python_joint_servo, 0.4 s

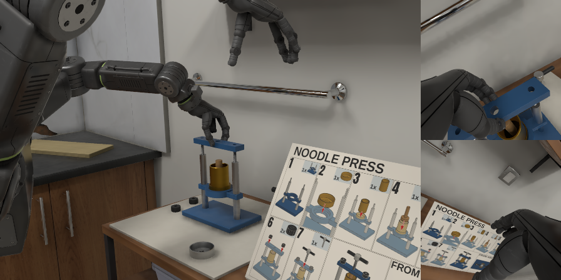R joints 157 29 -129 86 119 -71 42, 523 -157 461, 0 0 -100, 100 0 0, 81, tips 13 -10 103, 18 89 104, 3 90 105, -11 90 102, -24 88 86. L joints 123 59 -118 105 74 -62 82, 582 276 226, 11 -24 -97, -90 -43 1, 26, tips 12 -20 105, 19 -58 105, 6 -58 105, -8 -35 47, -18 -35 43. Torso joints 638. Base. Camera 191 -936 515, 28 93 -22, 95 -30 -4
right.servo_j([2.745, 0.512, -2.256, 1.497, 2.082, -1.243, 0.739])
right.gripper.move(0.081)
right.move_thumb(0.013, -0.010, 0.103)
right.move_index(0.018, 0.089, 0.104)
right.move_middle(0.003, 0.090, 0.105)
right.move_ring(-0.011, 0.090, 0.102)
right.move_little(-0.024, 0.088, 0.086)
left.servo_j([2.141, 1.022, -2.060, 1.830, 1.284, -1.081, 1.427])
left.gripper.move(0.026)
left.move_thumb(0.012, -0.020, 0.105)
left.move_index(0.019, -0.058, 0.105)
left.move_middle(0.006, -0.058, 0.105)
left.move_ring(-0.008, -0.035, 0.047)
left.move_little(-0.018, -0.035, 0.043)
torso.move(0.638)
base.move(0.000, 0.000, 0.000)

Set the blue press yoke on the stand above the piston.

right.servo_j([2.746, 0.513, -2.256, 1.500, 2.082, -1.243, 0.740])
left.servo_j([2.121, 1.026, -2.064, 1.839, 1.260, -1.067, 1.443])
left.gripper.move(0.011)
left.move_thumb(0.016, -0.051, 0.092)
left.move_index(0.018, -0.042, 0.100)
left.move_middle(0.005, -0.042, 0.098)
